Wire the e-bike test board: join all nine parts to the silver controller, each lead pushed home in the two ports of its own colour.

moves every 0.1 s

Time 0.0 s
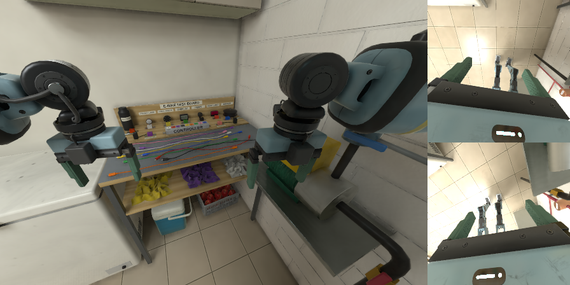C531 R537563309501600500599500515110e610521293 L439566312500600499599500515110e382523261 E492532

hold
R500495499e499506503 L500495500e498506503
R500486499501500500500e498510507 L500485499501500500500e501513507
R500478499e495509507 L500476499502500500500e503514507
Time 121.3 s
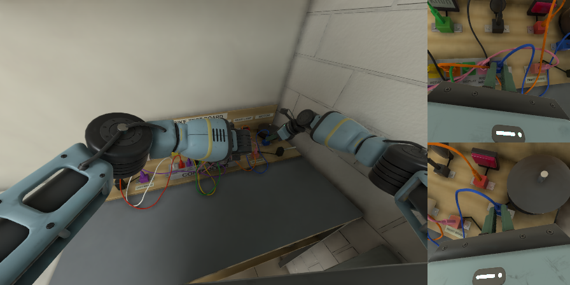C540 R572618399455578543569500573012e605562301 L520616370499579561600500502012e457545301 E496540

R501509500499500499500 L500509500e500509500
R501512499 L500513499498499500500e502509500
R501514499 L500514499
R501513499498500499500 L500514499498500501500
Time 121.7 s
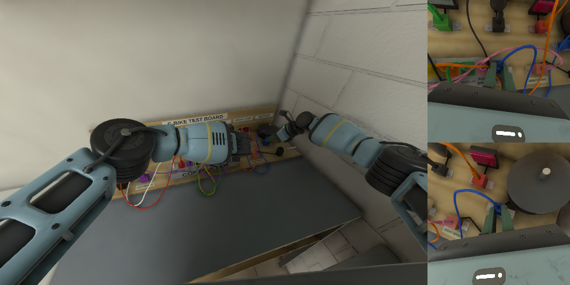C540 R572620400455578544569499572012e604563302 L520618371499578562600500503012e458547301 E496540

R501513499
L499513499
hold
hold
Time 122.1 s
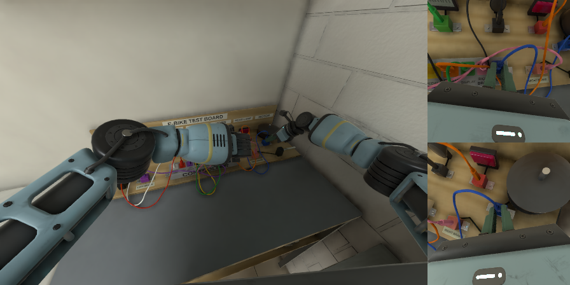C540 R572620401455578544569500572012e604563302 L520618371498577563600500502012e458548302 E496540

R501508499 L499508499
R501503500498499498500 L499504500497500500500
R500501500 L499501500
R500499500499500499500 L499500500
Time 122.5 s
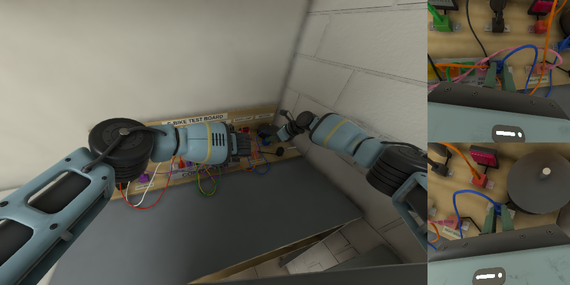C540 R572620399455578543569500573012e604562301 L520617370499578562600500502012e457547301 E496540

L499499500
hold
hold
hold
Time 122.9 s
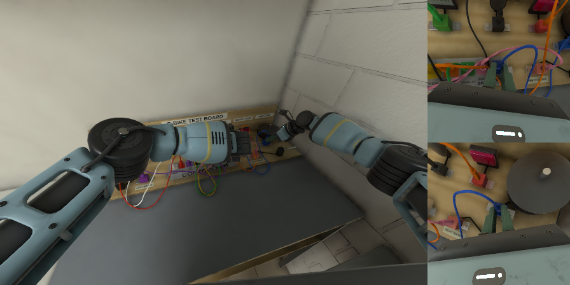C540 R572620399456579542569500572012e604562301 L520617370499579561600500502012e457547300 E496540

R500500499500500500510 L499500499500500500510
R500500499500500500509 L499501499501500500509
hold
R501502499 L500502499499499500500
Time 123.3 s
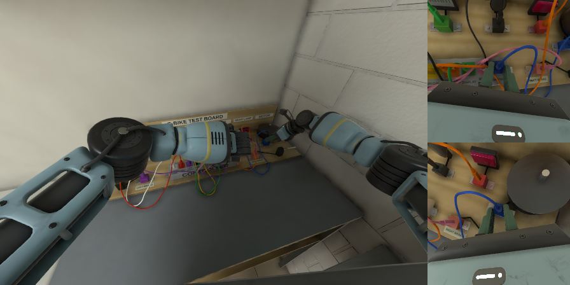C540 R572619399456579542569500572021e604562301 L520617370499578562600500502021e457547301 E496540

R501492499499501500500 L500492499498498500500
R502479499498503499500 L500481498498497500500
R503466497498504498500 L500468496497496499500e499480499
R502460495497505498500 L499463493496495499500e498476499
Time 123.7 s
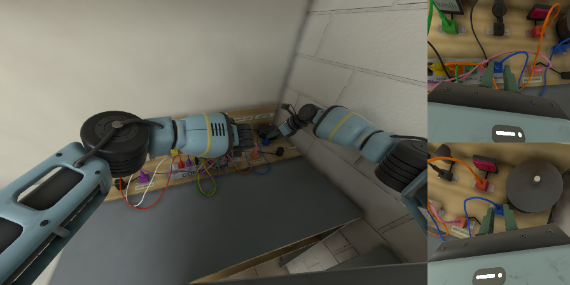C540 R573611399458580542572500570021e607557300 L520609369497581559600500506021e457542300 E496540

R501459490496506497500e512470495 L490461488495494499500e488473500
R498463484495506497500 L481466482494494499500e477473500
R495470478495506497500 L470472477495494499500e467474500
R493483473495506497500 L463483471495494499500e459478499
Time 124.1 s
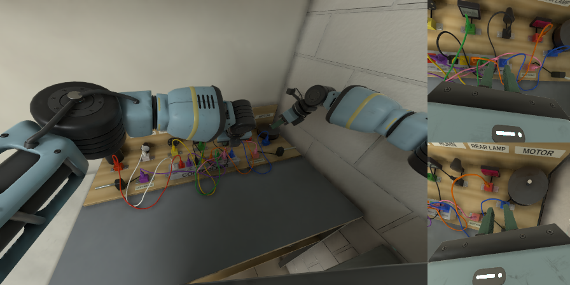C540 R572594392466585541578501563021e613545296 L512594361493585553599499515021e447530300 E496540

R492488473496505498500 L460489470495495499500e456481497
R492491473496504498503 L459492470496495499503e456484495
R492495472496504498500 L458495469496495499500e456487493
R492497472496505498500 L458497469496495499500e457489491
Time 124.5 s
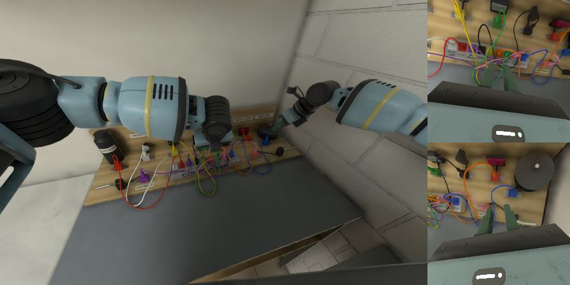C540 R569590380472588538583502556024e620540291 L494590348491588547597498523021e428523298 E496540

R491497472497504499500 L457499469496495500500e458491489
R491499472497504499500 L457500469496496500500e458494487
R491501472497504498500 L458501469496496499500e458496485
R490500473497503498500 L458501470496496499500e458496482
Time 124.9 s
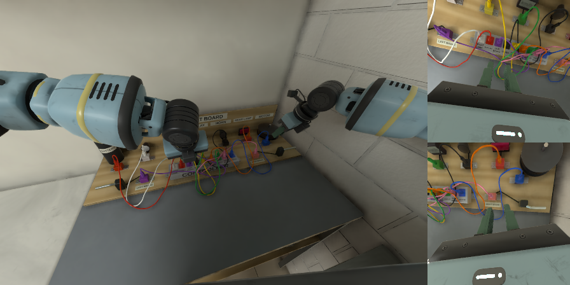C540 R565589368477590537586501551024e624537286 L476588334489590542596498529024e410519292 E496540

R491502472496503498500 L457503470496496500500
R491500473497504498503 L457501470497496500500
R491502472497504498500 L458502469496496500500
R491501472497504499500 L458501470496496499503e461502471
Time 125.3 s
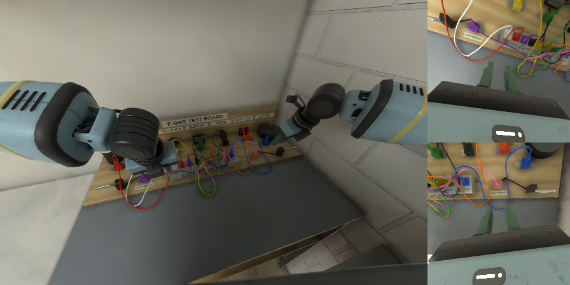C540 R561589355482592534589501545027e626536284 L457589320487592537594499535024e392519282 E496540

R491501473497504499500 L458501471497496499500
R491501474497503498500 L459502471497496500500
R492501475497503498500 L462502473497496500500
R493501477497503499500 L466501476497496500500
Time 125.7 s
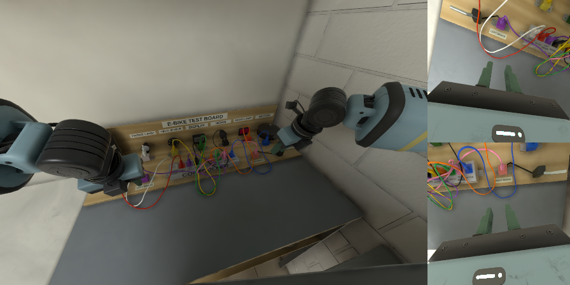C540 R558589345485594532591500541027e628535282 L442589309487594532592499539027e375523267 E496540

R494501481498503499500 L471501479497497500500
R495501484498502499500e499495500 L476501482498498500500e481507471
R496501488498501499500 L481501486498498500500
R497501491499501499500 L485500490
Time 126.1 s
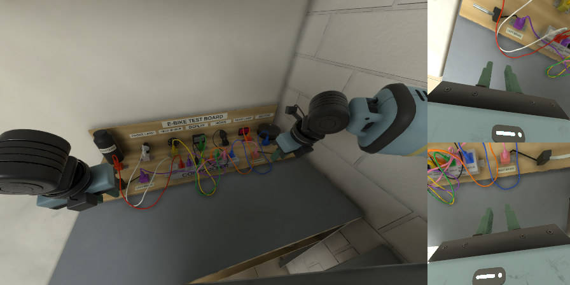C540 R555589336488595529593500537027e628534282 L429590299486595528590500543027e366526254 E496540

R498501495499501500500 L492500495
hold
R501500500
hold
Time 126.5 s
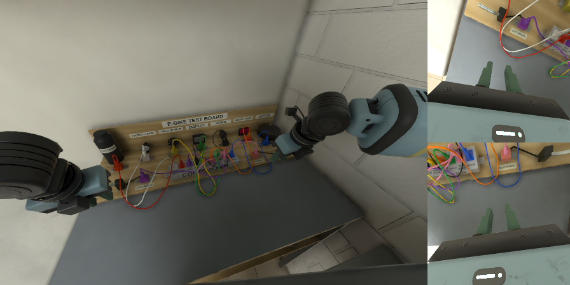C540 R555590335489595529593500536027e628534282 L427590298486595528590500544027e364528251 E496540

R500500500
hold
hold
hold
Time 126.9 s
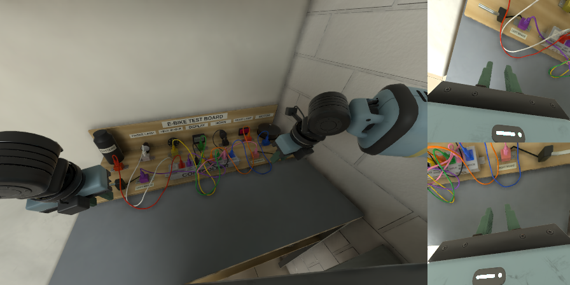C540 R555590335488595529593500536027e628534282 L427589298486595528590500544027e365527252 E496540

hold
hold
hold
hold
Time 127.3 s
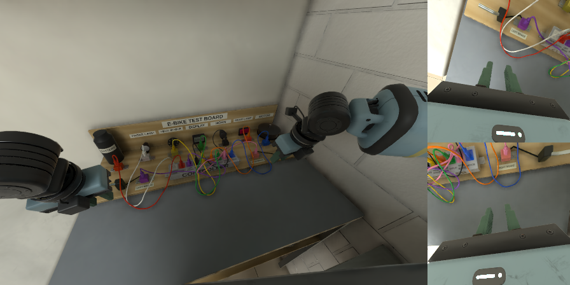C540 R555590335488595529593500536027e628534282 L427589298486595528590500544027e364527252 E496540

done
